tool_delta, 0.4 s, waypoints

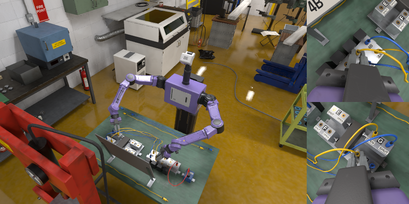R -281 1305 1146, 19 78 -60, -95 0 -30, 15. L 63 1321 897, -63 78 -4, -5 1 100, 15. Base. Camera 2244, 1 64 77, 100 -2 0

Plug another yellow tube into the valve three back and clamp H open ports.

R497500504500500500485 L497500504500500500486 B500500500
